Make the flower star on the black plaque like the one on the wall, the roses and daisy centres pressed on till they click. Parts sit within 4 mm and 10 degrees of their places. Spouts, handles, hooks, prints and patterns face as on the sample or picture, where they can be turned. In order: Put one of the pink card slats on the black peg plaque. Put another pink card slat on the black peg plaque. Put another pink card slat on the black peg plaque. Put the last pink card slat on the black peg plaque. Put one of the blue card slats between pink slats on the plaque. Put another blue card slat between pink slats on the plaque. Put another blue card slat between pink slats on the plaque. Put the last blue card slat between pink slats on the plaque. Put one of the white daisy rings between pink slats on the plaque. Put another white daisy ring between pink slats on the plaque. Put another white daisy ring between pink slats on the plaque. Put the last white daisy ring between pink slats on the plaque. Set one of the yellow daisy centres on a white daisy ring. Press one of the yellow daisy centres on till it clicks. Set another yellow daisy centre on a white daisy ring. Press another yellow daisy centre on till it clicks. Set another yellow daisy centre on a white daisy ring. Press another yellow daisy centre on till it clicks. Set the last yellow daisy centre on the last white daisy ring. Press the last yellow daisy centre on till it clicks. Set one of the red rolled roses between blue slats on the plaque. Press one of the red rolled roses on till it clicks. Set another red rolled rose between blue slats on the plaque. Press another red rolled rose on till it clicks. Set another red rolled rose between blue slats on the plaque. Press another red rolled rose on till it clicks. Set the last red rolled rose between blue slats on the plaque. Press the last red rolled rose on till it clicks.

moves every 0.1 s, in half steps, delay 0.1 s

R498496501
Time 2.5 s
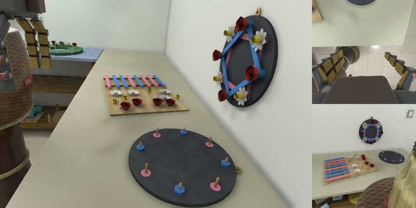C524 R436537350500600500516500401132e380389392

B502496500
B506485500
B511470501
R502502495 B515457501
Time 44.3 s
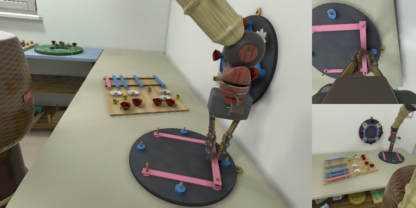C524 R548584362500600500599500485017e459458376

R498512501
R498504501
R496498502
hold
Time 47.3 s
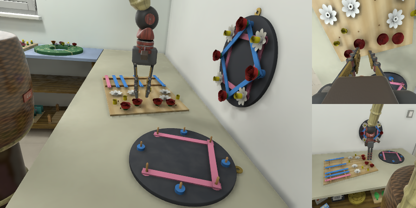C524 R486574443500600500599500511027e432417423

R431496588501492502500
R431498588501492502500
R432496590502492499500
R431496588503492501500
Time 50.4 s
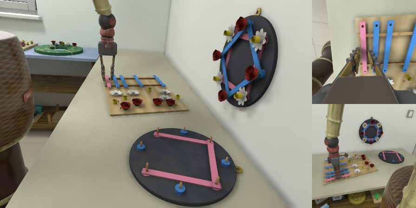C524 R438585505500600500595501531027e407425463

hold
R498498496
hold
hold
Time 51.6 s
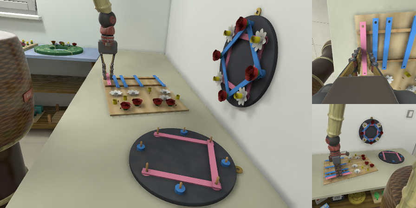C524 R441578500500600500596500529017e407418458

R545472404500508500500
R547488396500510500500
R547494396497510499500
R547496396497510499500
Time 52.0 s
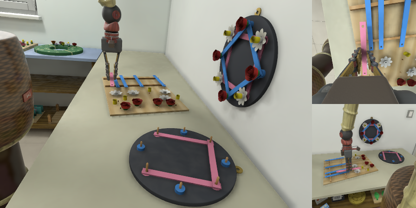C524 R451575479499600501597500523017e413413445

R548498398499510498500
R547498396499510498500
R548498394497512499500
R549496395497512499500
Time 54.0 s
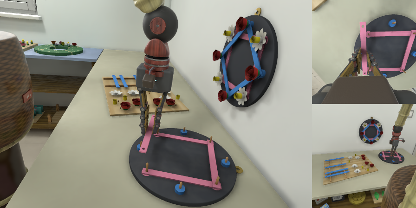C524 R503576372500600501599500485017e440423381

R512508476499502498500
hold
Re520504499
R499496503
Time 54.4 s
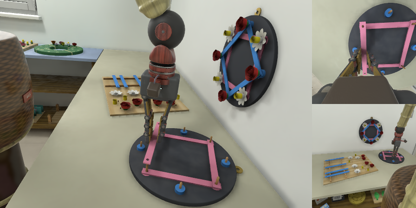C524 R505577368500600500599500485017e441424379

hold
hold
hold
hold
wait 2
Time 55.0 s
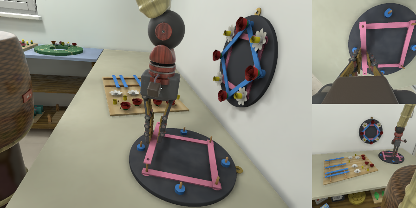C524 R505577368500600500599500485017e442424378

hold
R496496505
hold
hold
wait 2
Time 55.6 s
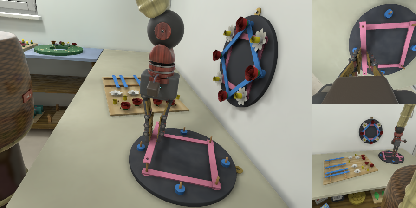C524 R505577369500600500599500485017e442424379

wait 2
R498502501
R499506503
R498506501
R498506501
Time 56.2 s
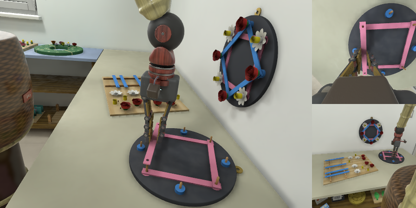C524 R505579369500600500599500485017e442425379

R496510502
R495512503
R498508501
R499502498
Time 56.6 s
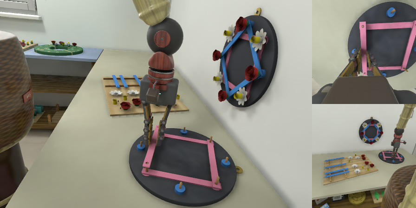C524 R504582369500600500599500485017e443427379

R500498500498500501500
R501498502
R499500503
hold
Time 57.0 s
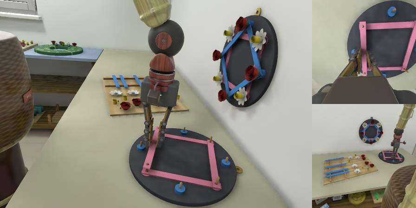C524 R505582369500600500599500485017e444428379

R496498502
hold
hold
hold
R498506501
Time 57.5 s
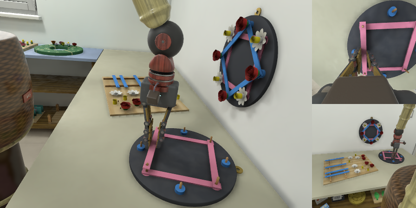C524 R505583369500600500599500485017e444428379

R498514501500500500510
R498518501500500500505
R498514501
hold
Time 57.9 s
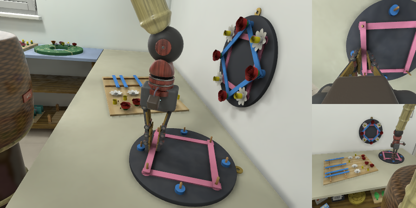C524 R505586369499600500599501485017e445431379

hold
hold
hold
R498498501
hold
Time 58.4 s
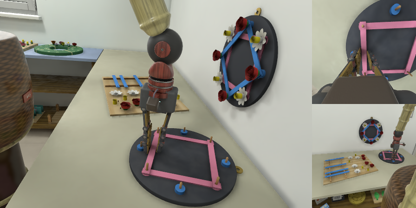C524 R505587369500600500599500485022e445431379

hold
hold
R498486501
R496472502
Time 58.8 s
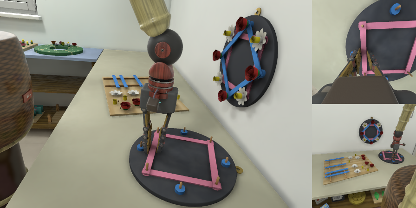C524 R505586369499600500599500485022e445431379

R497454506
R493446517500498500505
R486450543500496500500
R474466572500492500500
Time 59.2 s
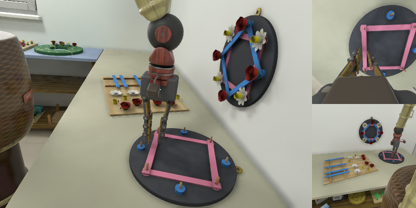C524 R503577373500600500599500486022e441423382

R469482595500490500500
R466492603500490500500
R465496606501490502500
R465496606503490501500
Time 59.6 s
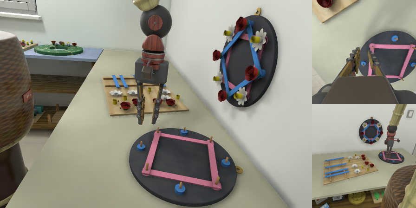C524 R497575394500600499600500493027e438418394

R466496603502490499500
R463498603501490502500
R464498604503490501500
R465498606503492501500
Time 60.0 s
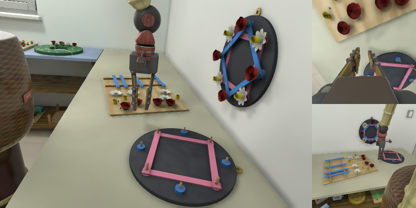C524 R489575417500600499600500501027e435416407

R466496604502492499500
R466496604502490499500
R466498603503490501500
R465498602501490502500
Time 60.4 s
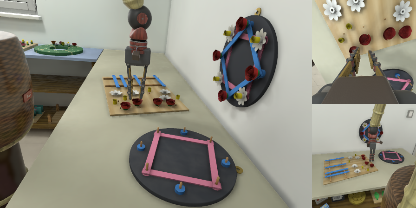C524 R482575439500600499600500508027e431415421

R465498602501490502500
R466496604503490501500
R466496604503490501500
R466496604502490499500
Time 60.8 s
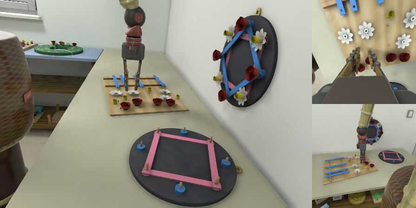C524 R475575461500600499599500515027e426416434

R466498603502490499500
R468496603503490501500
R468496603503490501500
R467496601503490501500
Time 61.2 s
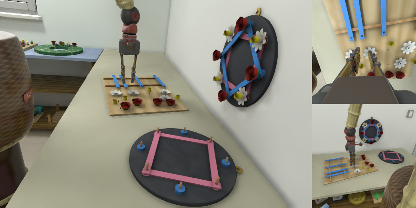C524 R468575484500600499597500522027e421419447

R465498602503490501500
R467500601503492501500
R469510588503492501500
R475518574502492499500
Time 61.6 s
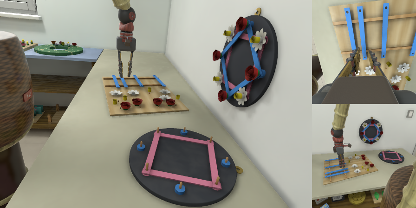C524 R461576505500600499596500529027e416423458

R484516547
R491510523
R497504504
hold
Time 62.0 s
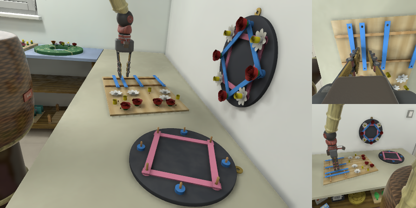C524 R458579512500600499595500531027e415427463

hold
hold
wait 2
R498496496
R499496494
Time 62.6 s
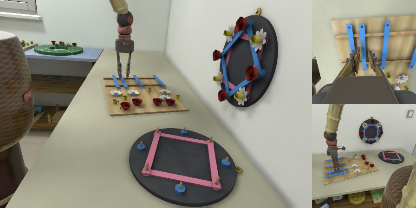C524 R458579512500600500595500531027e415427463

hold
hold
Re513506511
hold
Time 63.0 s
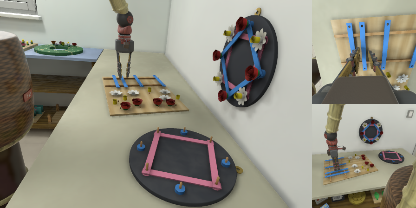C524 R459579511500600500595500531027e416427463

R497500499
R497508499500498500500
R495518498
R496528497
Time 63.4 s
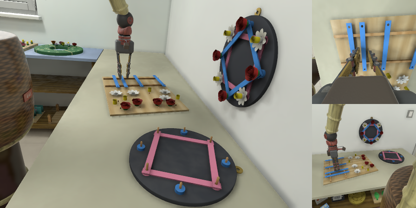C524 R458582512500600500595500531027e416429464

R499524498500500500485
R499514498
hold
hold
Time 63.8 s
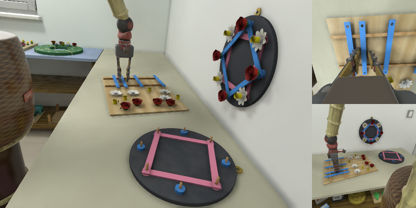C524 R458586512500600499595500531027e417432465

hold
R499496498
hold
hold
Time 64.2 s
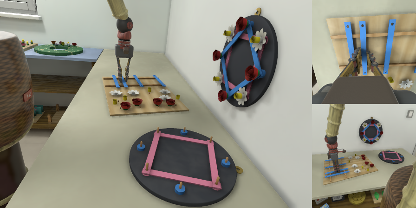C524 R458586512500600499595500531017e417432465

hold
hold
hold
R498486496
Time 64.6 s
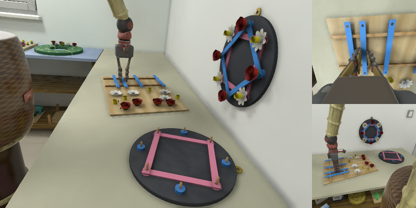C524 R458586512500600499595500531017e417432465

R501472493502502499500
R509456475502506499500
R520446451500510500500
R534454426499516503500
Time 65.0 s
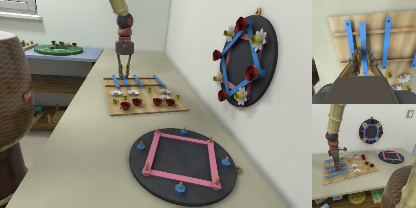C524 R461578507500600500596499528017e417425460

R544470407498520501500
R546488399500522500500
R546494399500522500500
R546498397497522499500
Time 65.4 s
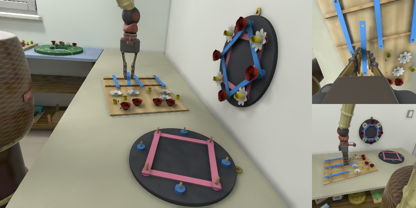C524 R471575487499600501599501512017e423420448

R546496399497522499500
R546496399499522498500
R546496397499522498500
R546498397497522499500
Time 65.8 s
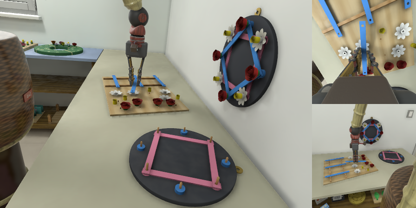C524 R480575468500600501600500498017e428419439

R546496399498522501500
R546498399500522500500
R546498397499522498500
R546496397497522499500
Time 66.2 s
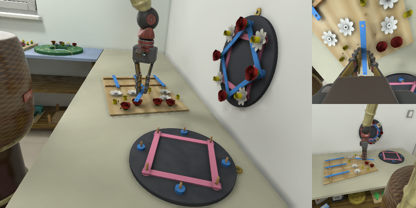C524 R492575444499600501598501480017e435419423

R546496399497522499500
R546496399499522498500
R546496399499522498500
R546496399499522498500
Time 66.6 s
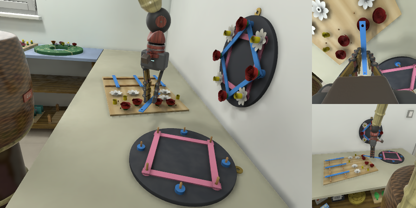C524 R502575423499600501593501464017e440421410

R546498399497522499500
R546496399497522499500
R546496399500522500500
R548496398499522498500
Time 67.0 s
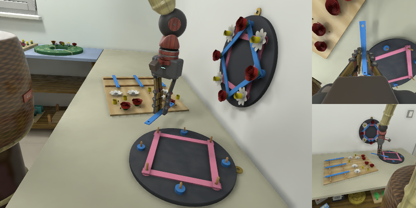C524 R513575401499600500586501449017e445425397

R544498398499522498500
R545496400499522498500
R547496401497522499500
R545498400498522501500
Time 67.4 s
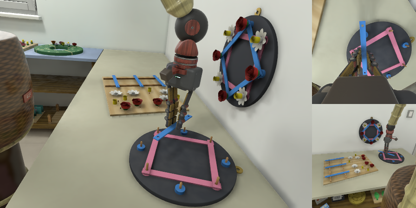C524 R523575380499600500576501436017e449431385

R546498402499522498500
R546496402499522498500
R544496403497520499500
R538502413497518499500
